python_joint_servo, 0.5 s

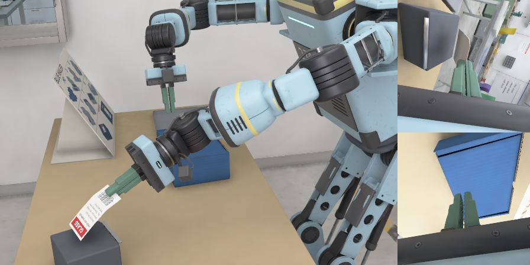R joints 110 27 -91 90 96 -76 -28, 527 -65 962, -1 26 -97, -100 0 1, 4. L joints 113 46 -117 76 18 -39 9, 745 409 962, 88 22 -43, 42 11 90, 0. Torso joints 447. Base. Camera 809 1463 1487, -22 -91 -36, -97 25 -5
right.servo_j([1.919, 0.474, -1.583, 1.565, 1.671, -1.319, -0.491])
right.gripper.move(0.004)
left.servo_j([1.979, 0.798, -2.042, 1.333, 0.314, -0.674, 0.154])
left.gripper.move(0.000)
torso.move(0.447)
base.move(0.000, 0.000, 0.000)

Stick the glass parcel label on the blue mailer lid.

right.gripper.move(0.007)
left.servo_j([1.993, 0.805, -2.039, 1.359, 0.327, -0.695, 0.141])
